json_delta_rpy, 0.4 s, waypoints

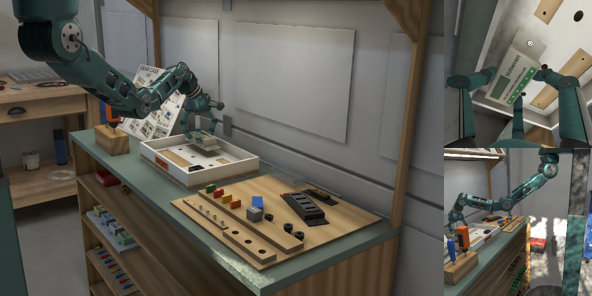R 616 267 916, 0 0 -100, -100 6 0, 64, tips 0 -49 152, 31 18 151, -31 18 151. Base. Camera -194 -1018 1389, 55 77 -32, 81 -58 -1

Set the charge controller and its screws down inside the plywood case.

{"arm": {"position": {"x": 0.0, "y": 0.1, "z": -3.1}, "rotation": {"roll": 0.2, "pitch": -0.2, "yaw": -0.2}, "grip": 0.33, "thumb": {"thumb_x": 0.0, "thumb_y": 22.9, "thumb_z": -4.9}, "index": {"index_x": -4.7, "index_y": -13.1, "index_z": -3.1}, "middle": {"middle_x": 2.1, "middle_y": -12.1, "middle_z": -2.0}}, "base": {"forward": 0.0, "left": 0.0, "turn_left": 0.1}}
